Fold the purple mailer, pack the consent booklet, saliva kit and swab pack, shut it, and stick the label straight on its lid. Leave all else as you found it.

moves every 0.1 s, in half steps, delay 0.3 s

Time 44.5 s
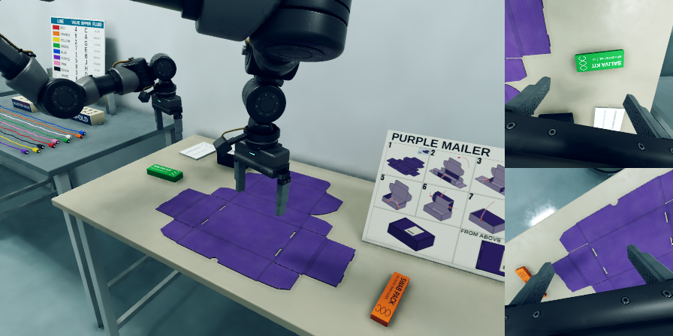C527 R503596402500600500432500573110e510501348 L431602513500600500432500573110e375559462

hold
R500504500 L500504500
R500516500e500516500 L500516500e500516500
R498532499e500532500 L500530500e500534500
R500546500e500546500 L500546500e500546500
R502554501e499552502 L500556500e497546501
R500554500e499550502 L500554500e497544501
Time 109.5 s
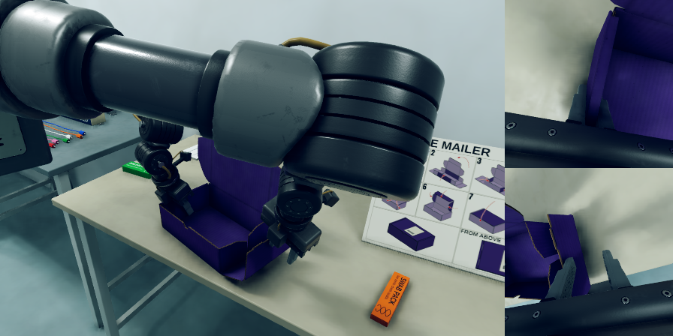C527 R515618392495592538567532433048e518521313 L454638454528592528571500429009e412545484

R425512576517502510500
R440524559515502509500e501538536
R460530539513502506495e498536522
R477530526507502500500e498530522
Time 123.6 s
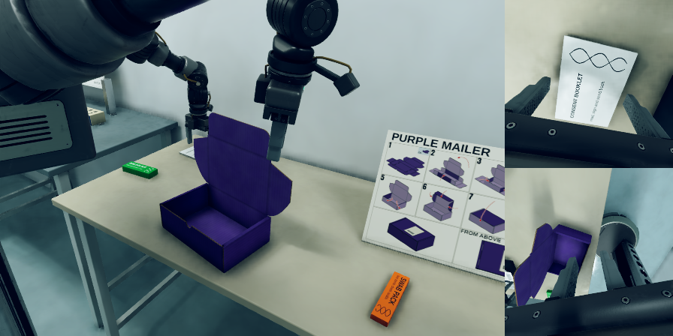C527 R508558381490598515480512403034e521481311 L447636569500600500580500440110e408533534

L501520498500498500460
L500514500500498500460
L498506499500500500460
hold
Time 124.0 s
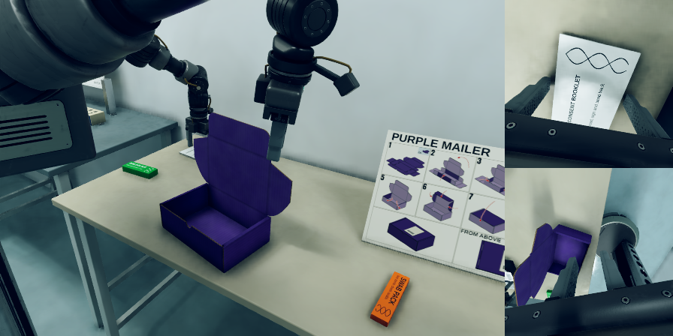C527 R508558381490598515480512403034e521481311 L447640568500600500580500440110e409535532

L499500502500500500460
L501500503500500500490
L500500500500500500490
L500500500500500500490
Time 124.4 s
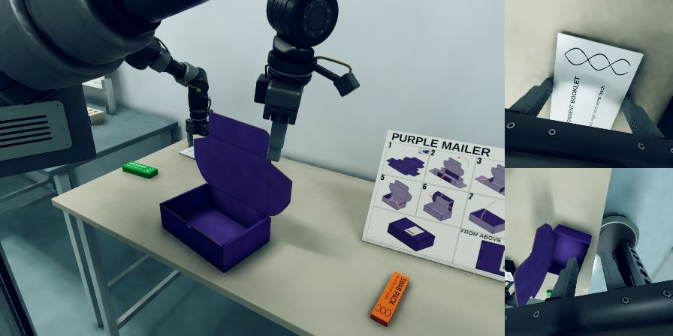C527 R508558381490598515480512403034e521481311 L447641568500600500580500440099e409537531

hold
L500500500
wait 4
L500486500
L500470500
L500446500
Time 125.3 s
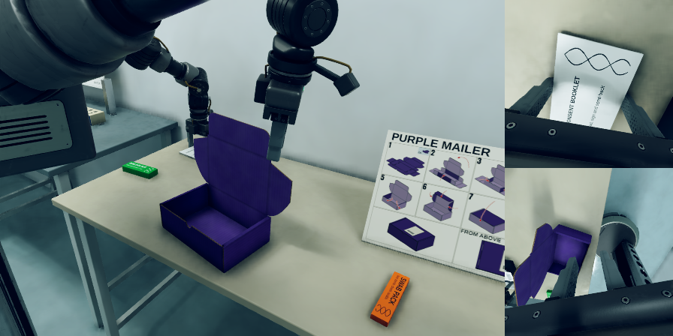C527 R508558381490598515480512403034e521481311 L447641568500600500580500440099e410537531

L499428497500502500500
L500398500500510500500
L500376500498518499500
L500364500498522499500
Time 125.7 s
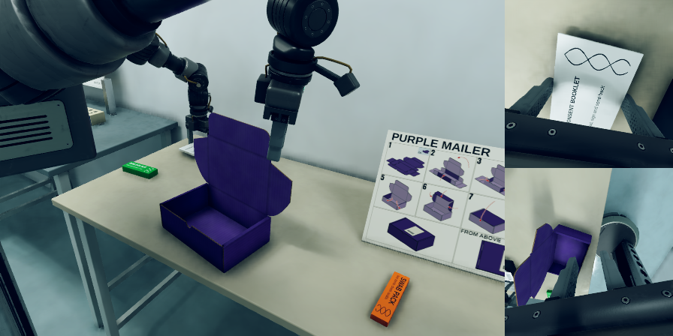C527 R508558381490598515480512403034e521481311 L447636569500600500580500440099e407532534

L498362499497524501500e478396512
L501360498499524502500e481400505
L500360500499524502500e484406498
L499364497499524502500
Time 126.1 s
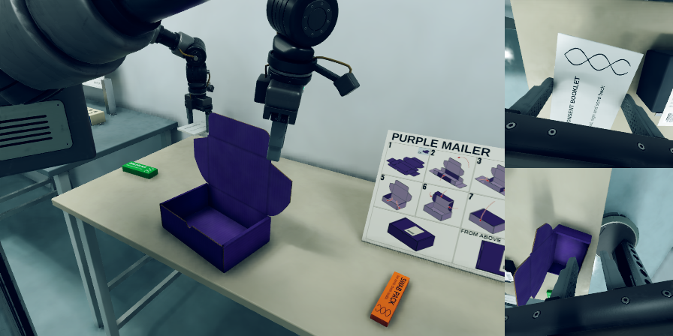C527 R508558381490598515480512403034e521481311 L447613569501600500573500432099e400514540

L501364492499524502500
L504376465499526502500
L506390433499530502500
L509428400499530502500
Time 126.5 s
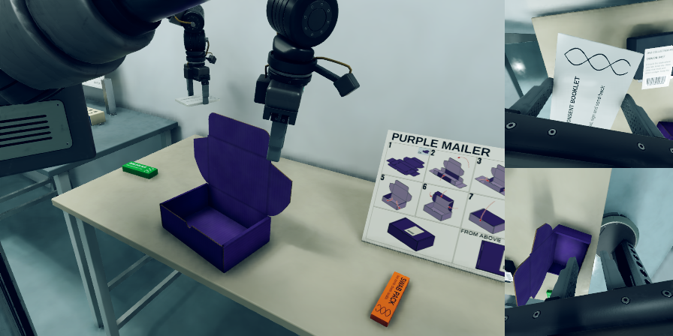C527 R508558381490598515480512403034e521481311 L447585569500600500561500421099e396495540

L513462375498528499500e486450488
L513488365497526501500e496462488
L514498363497524501500e510474487
L515502359497524501500
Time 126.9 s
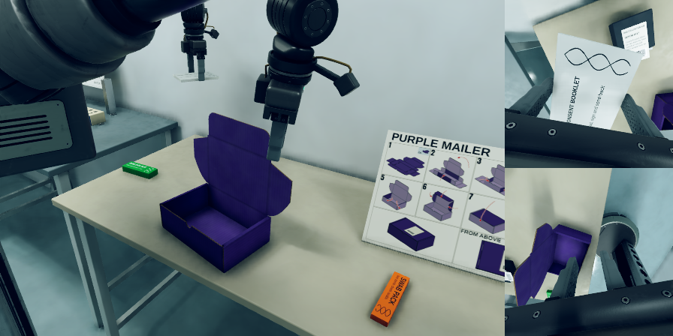C527 R508558381490598515480512403034e521480311 L448563557500600501544501410099e392481538

L514500361497524501500
L514500361497524501500
L515500359498524499500
L514500361498524499500e566482460
